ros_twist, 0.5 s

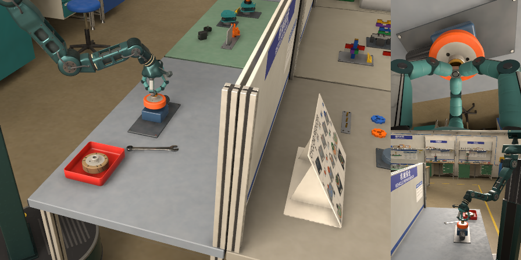R 574 -114 131, 4 0 -100, -100 4 -4, 13, tips 0 -15 136, 13 7 136, -13 7 136. Base. Camera -70 -1682 1059, 40 73 -55, 88 -47 2

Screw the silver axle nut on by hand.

twist: {linear: {x: 0.000, y: 0.000, z: 0.000}, angular: {x: 0.00, y: 0.00, z: 0.00}}
gripper: {position: 0.023}
thumb: {thumb_x: 0.000, thumb_y: -0.012, thumb_z: 0.002}
index: {index_x: 0.013, index_y: 0.008, index_z: 0.003}
middle: {middle_x: -0.013, middle_y: 0.008, middle_z: 0.003}
cmd_vel: {linear: {x: 0.000, y: 0.000}, angular: {z: 0.000}}
